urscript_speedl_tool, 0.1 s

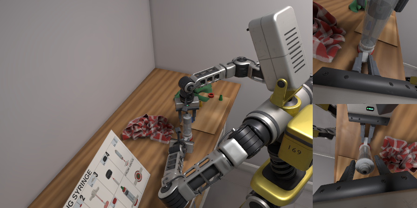R 86 900 1004, 0 100 0, -100 0 -4, 56. L 73 1011 958, 24 53 81, 96 0 -29, 17. Base. Camera 1036, -5 62 78, 100 8 0

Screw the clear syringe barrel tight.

speedl(in_tool([0.006, -0.006, -0.001, 0.03, -0.03, -1.77]), a=5) # right
rq_move(126) # right
speedl(in_tool([0.000, 0.000, 0.000, 0.00, 0.00, 0.00]), a=5) # left
rq_move(255) # left
set_base([0.000, 0.000, 0.00])
